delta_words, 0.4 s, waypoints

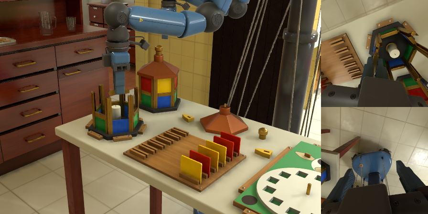R 40 321 1689, 0 100 0, 31 0 95, 94. L -123 372 1052, 0 100 0, -32 0 95, 9. Base. Camera 526, 0 38 93, 100 -1 0

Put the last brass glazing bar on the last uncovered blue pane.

R right 0 L down 30 away 1 tipaway 0 close 9 B500500500
